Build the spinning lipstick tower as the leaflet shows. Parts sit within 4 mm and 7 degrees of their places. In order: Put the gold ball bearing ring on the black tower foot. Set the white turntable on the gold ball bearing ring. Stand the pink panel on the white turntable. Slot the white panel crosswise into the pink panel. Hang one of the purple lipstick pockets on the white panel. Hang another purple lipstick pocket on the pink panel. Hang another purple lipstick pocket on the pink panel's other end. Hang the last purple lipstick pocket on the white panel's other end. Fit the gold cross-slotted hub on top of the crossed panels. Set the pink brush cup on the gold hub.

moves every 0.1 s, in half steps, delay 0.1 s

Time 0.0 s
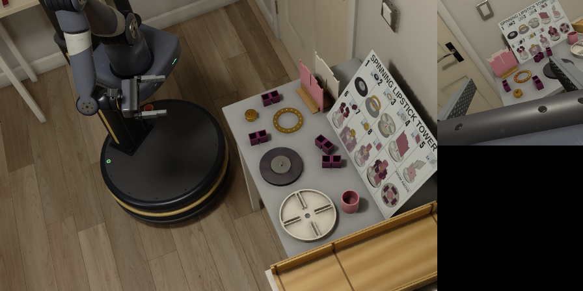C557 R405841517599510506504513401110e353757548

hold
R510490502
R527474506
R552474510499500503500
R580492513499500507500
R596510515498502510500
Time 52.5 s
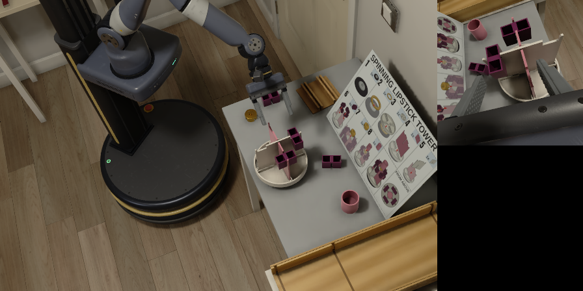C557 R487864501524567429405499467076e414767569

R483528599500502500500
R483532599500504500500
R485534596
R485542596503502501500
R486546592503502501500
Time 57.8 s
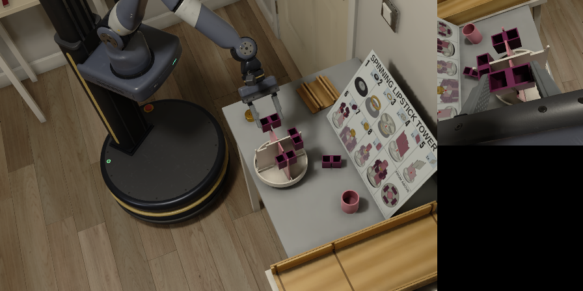C557 R481862497524568430406499467058e410765566

hold
R498512501
R498526501501498502500
R498532501
R496532502
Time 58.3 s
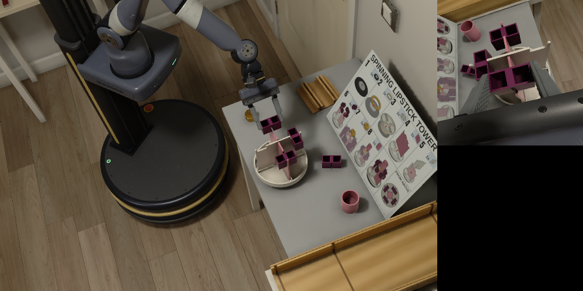C557 R481865497524568431406498466058e412766565

R496534502
R498534501
R498526501
R498520501
R498512501
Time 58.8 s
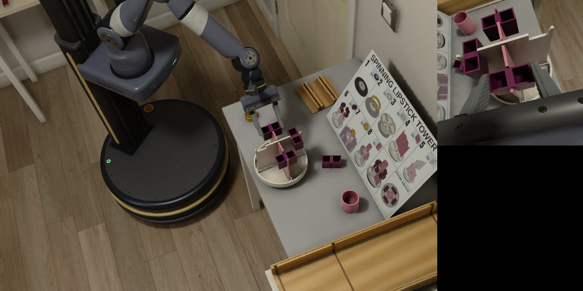C557 R481874497524568431406498466058e416770563

hold
hold
R498502501500500500510
hold
hold
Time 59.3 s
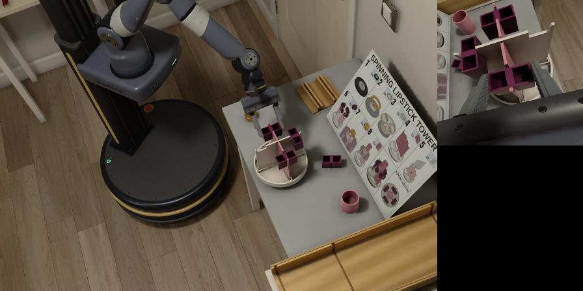C557 R481875497524568431406498466064e417771563

R497498499
R497494499
R497476499
R497456503
R498440521
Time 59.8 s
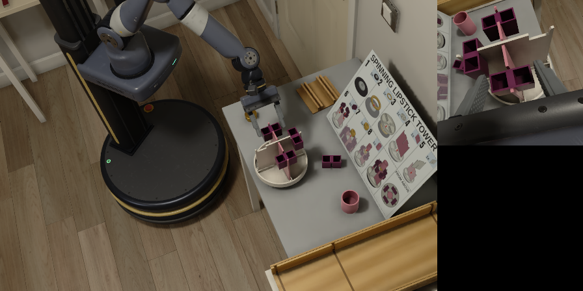C557 R481872497524568431406498466068e416770563

R498434540
R498442564
R496458580
R497466587
R497468582
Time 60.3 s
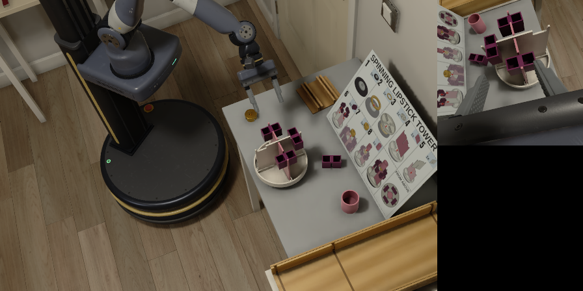C557 R481858512524568431406498466068e408761573

R497472569
R497480552
R497488528
R499494512
hold
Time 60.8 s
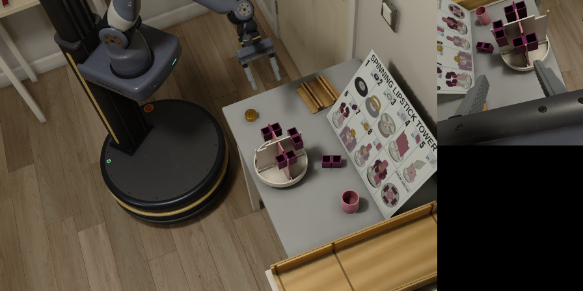C557 R481852526524568430406498466068e403757581

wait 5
R497500499
hold
hold
hold
B501498500
B504493500
B509486500
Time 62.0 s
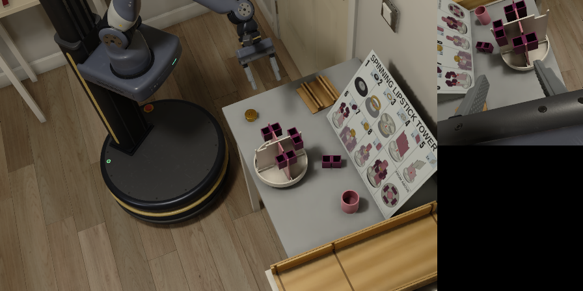C557 R481853526524568430406498466068e403757581

B514478500
B518471500
B522465500
B525460500
B528454499
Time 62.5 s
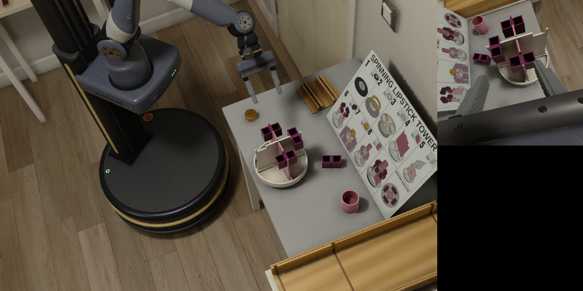C557 R481853511524568430406498466068e403757566

B531449499
B534446500
B535444500
B536441500
B537440500
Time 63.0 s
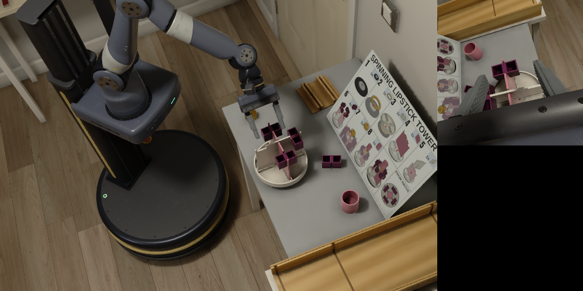C557 R481853478524568430406498466068e404757533

B538440500
B536442499
B534444499
R498498501 B533447500
B530452500
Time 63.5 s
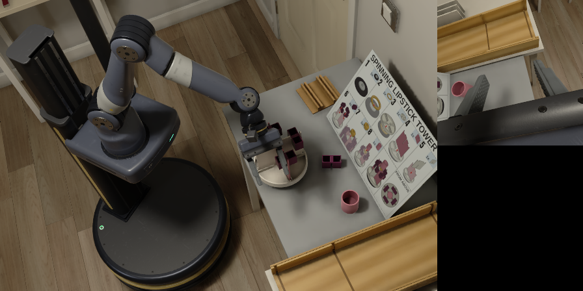C557 R481853440524568430406498466068e404757495

B528455500
B524461500
B520467500
B516475499
B511482500
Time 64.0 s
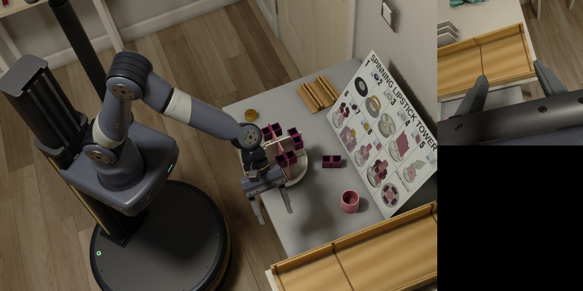C557 R482853413524568431406498466068e404757468

B507488500
hold
hold
hold
hold
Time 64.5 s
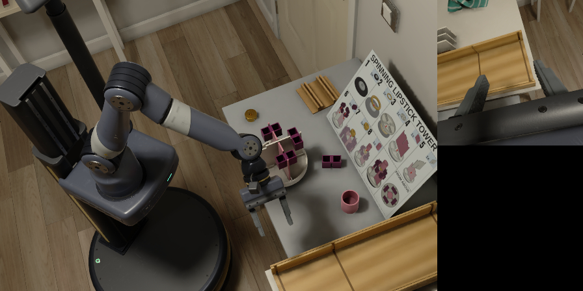C557 R482853406524568430406498466068e404757462

hold
R508480514500496500508
R520464531500490500500
R535470550500478500500
R544490561499468498500
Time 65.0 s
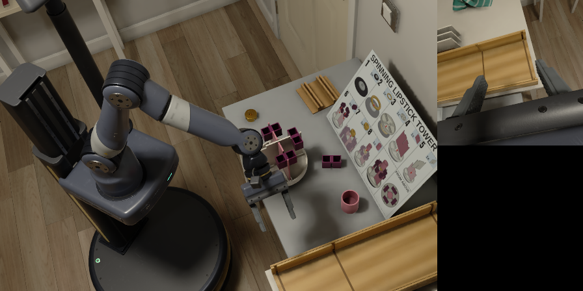C557 R484849410526568431407498463076e403756463

R544502559499462498500
R539506553500462500500
R534508546499462498500
R530510544499460498500
R526510539499460498500
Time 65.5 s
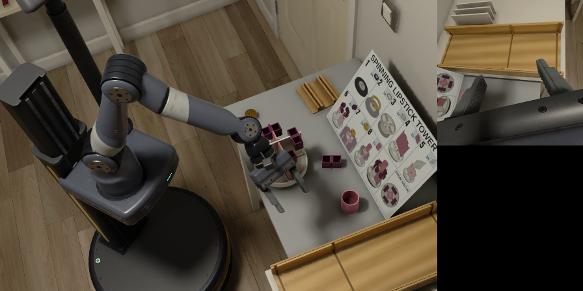C557 R495849425547567443424498435076e402756466

R525508537497462497500
R524510535497462497500
R524512535499460498500
R522512534499460498500
R520512535499462498500
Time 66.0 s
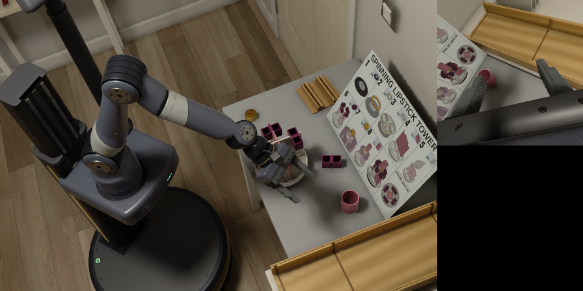C557 R503852435566566463453498412076e402756466

R519512533501462497500
R519510533501462497500
R518510531499462498500
R518510531500462500500
R516512530503462501500
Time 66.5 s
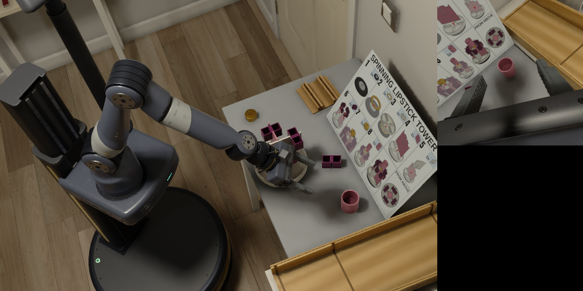C557 R509856444576564489487498401076e405758463

R514514531503462501500
R514514531502460499500
R514514531500460500500
R512516532500462500500
R512514532501462502500
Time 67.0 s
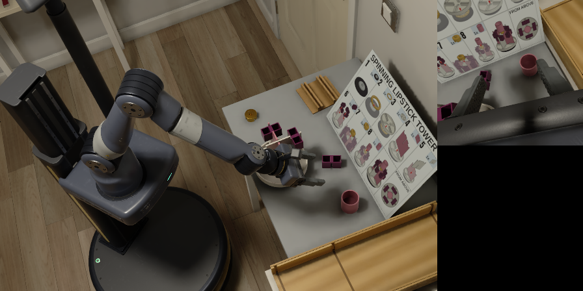C557 R514860453574565518523499403076e411762458

R512514532502462499500
R511516530502462499500
R511518530502462499500
R511518530500462500500
R511518530500462500500
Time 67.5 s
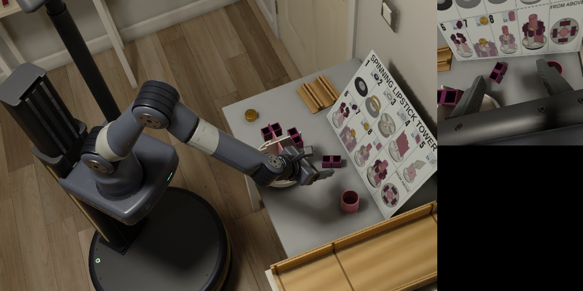C557 R517865462563564543556501417076e420769454

R509518531502462499500
R509522531501460497500
R508524529501462497500
R509526531502462499500
R511528530502462499500
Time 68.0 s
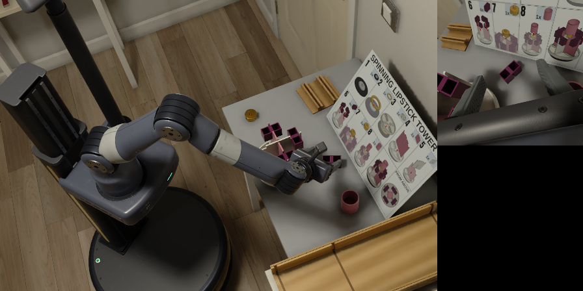C557 R521871470544564563582500443076e430781452

R511532530502462499500
R510540533502462499500
R511550535502462499500
R512560532502466499500
R509564525500476500500
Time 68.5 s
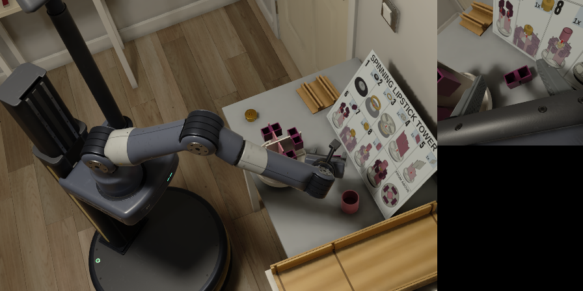C557 R524882479518562576597501476076e443800452

R505558515499484498500
R501534506
R498512501
R497500499
hold
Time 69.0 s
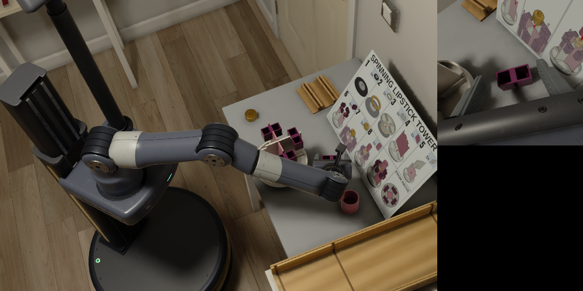C557 R526894483508562578599500489076e448815453

hold
R500516509
R501534517
R500542520
R499538518
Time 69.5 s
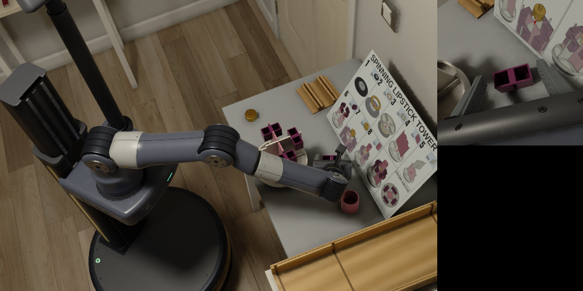C557 R526898485508562578599500489076e449818454

R499524512
hold
R498500501
hold
R497498499
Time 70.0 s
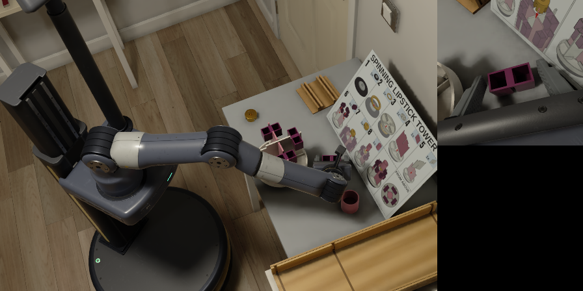C557 R526904487509562578599500489076e450822455

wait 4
R498496501
hold
hold
R497498499
hold
R497498499500500500460
R497498499500500500460
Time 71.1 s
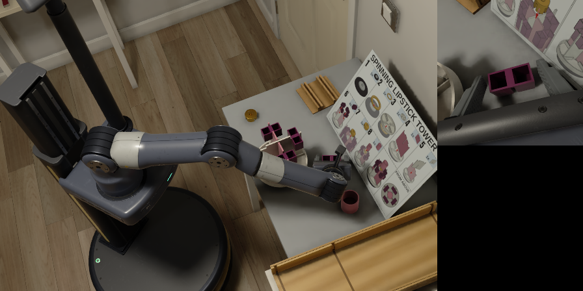C557 R526904488508562578599500489076e450822455

R497498499500500500460
R497498499500500500460
R497498499500500500490
R498498501500500500490
R498484501500500500490
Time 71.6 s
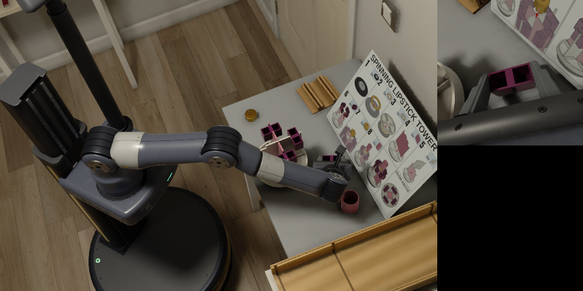C557 R526904487508563578599500489058e450822455

R497462499
R497434499
R497414499
R497398499
R497394499
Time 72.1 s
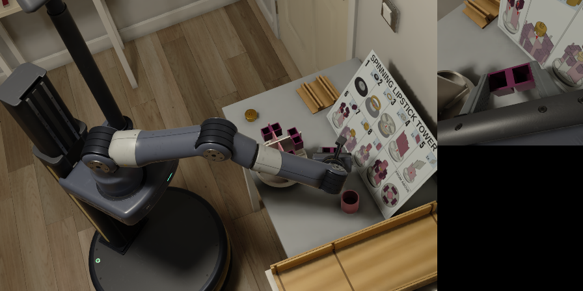C557 R526892487508563578599500489058e448813455

R491398500500506500500
R479404498500518500500
R466416497502528499500
R453438497502532499500
R446460496500534500500
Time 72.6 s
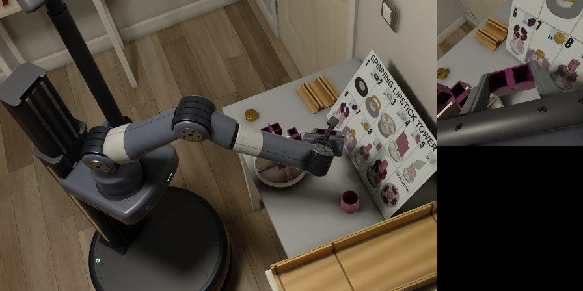C557 R522864487520562576596500474058e438789457

R443470494500534500500
R446478496501534502500
R447482495499534503500
R446484496498534501500
R445486494500536500500
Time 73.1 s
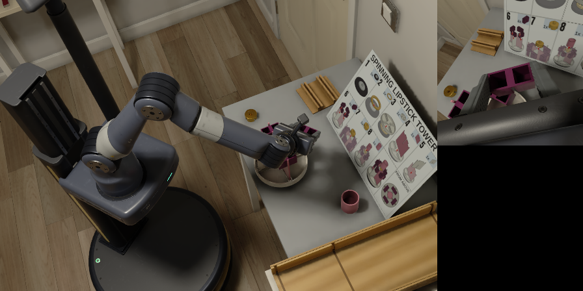C557 R508857486543563565583501444058e419768460

R445490494500536500500
R445492494500534500500
R442494493500534500500
R438498492500536500500
R434502494500536500500
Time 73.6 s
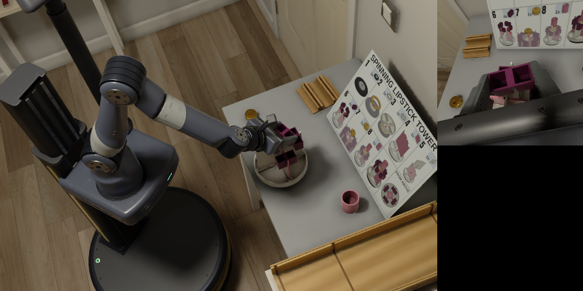C557 R493855484562563547560500420058e401756465

R429506492500534500500
R433514492500530500500
R447524493500524500500
R465524496501516502500
R486514498
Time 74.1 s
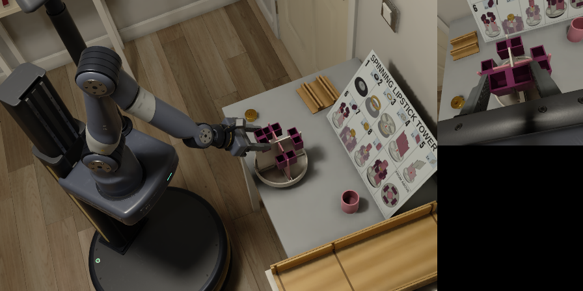C557 R477859482572563528537500407058e388750469

R497506499500502500500
hold
hold
hold
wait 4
R501512497
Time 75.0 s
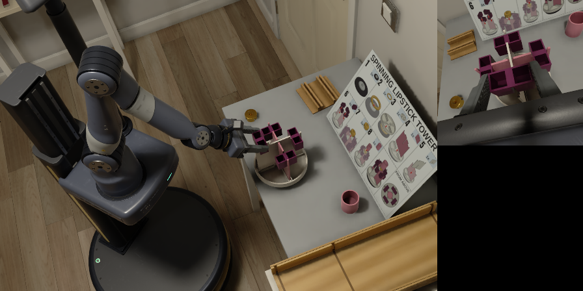C557 R475861482572564526534500406058e389750470

R502526499
R500534500
R497534499
R497534499
R497532499
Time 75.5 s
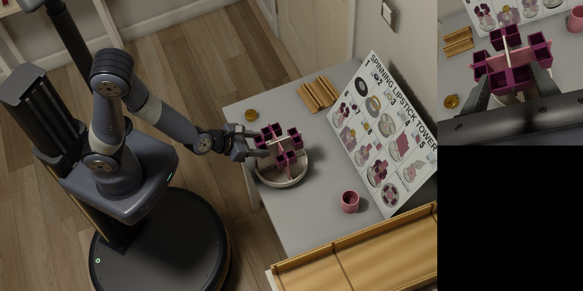C557 R475868482572564526534500406058e397753469

R497528499
R499520498
R499512498
R498506501
hold
